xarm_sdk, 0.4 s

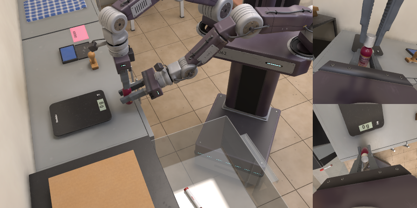R 502 -374 930, 0 0 -100, -75 -67 0, 23. L 512 -388 862, 59 -75 -30, -78 -62 0, 31. Camera 1149 110 1706, -58 -32 -75, -42 90 -6
right.set_servo_cartesian([501.6, -373.7, 930.1, 179.9, 0.1, -48.3])
right.set_gripper_position(180)
left.set_servo_cartesian([512.1, -388.1, 862.2, -179.6, -72.7, -52.1])
left.set_gripper_position(242)

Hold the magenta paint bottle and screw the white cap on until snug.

right.set_servo_cartesian([501.3, -370.7, 926.4, 180.0, 0.1, -48.2])
right.set_gripper_position(108)
left.set_servo_cartesian([512.0, -388.3, 862.2, -179.4, -72.7, -52.4])
left.set_gripper_position(165)
